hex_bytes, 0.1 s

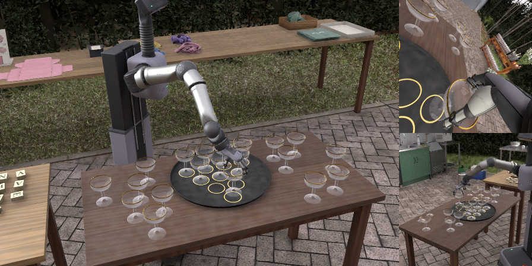R 124 913 1340, 0 100 0, 90 0 -43, 81, tips 12 -10 104, 18 84 105, 3 85 105, -10 83 102. Base. Camera 1055, -1 48 88, 100 3 0

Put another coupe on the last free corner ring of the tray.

8137F38598008008002C8800800800800800800800800800800800800800800800
